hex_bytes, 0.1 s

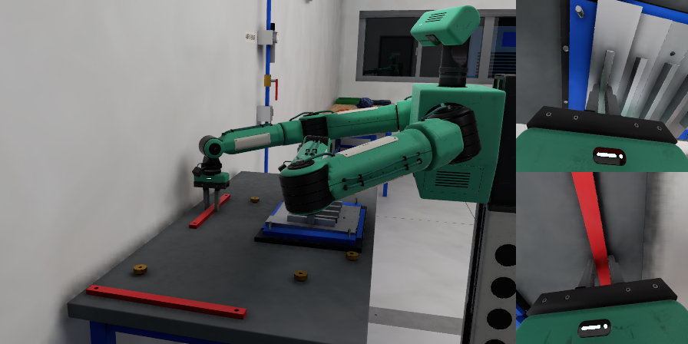R -150 491 1568, 0 100 0, -97 0 24, 24. L 161 450 1338, -3 100 2, 25 -1 97, 12. Base. Camera 1356, 0 23 97, 100 -1 0

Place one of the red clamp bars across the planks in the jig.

7FE8057FF800800800FFF7F8803816800800800FFF800800800
